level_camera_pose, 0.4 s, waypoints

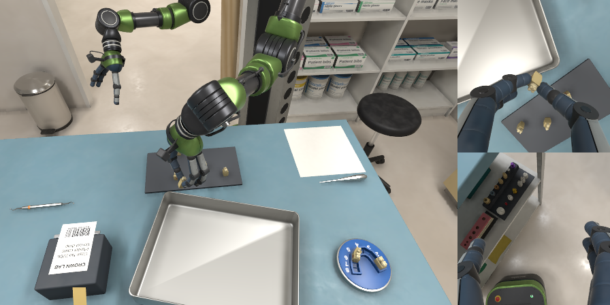R -427 663 873, -33 87 -36, -71 2 70, 126, tips 0 -75 146, 12 74 147, -12 74 147. L -90 583 432, -6 98 -21, -81 8 59, 16, tips 0 12 146, 12 -12 147, -12 -29 147. Base. Camera 703, 2 75 66, 100 -3 0
R393666468467587464429502570126t500500500i500500500m500500500 L477646358494598479419508559016t500500500i500500500m500500500 B500500500

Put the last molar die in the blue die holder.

L504646340493591460452532582001t500495498i500508497
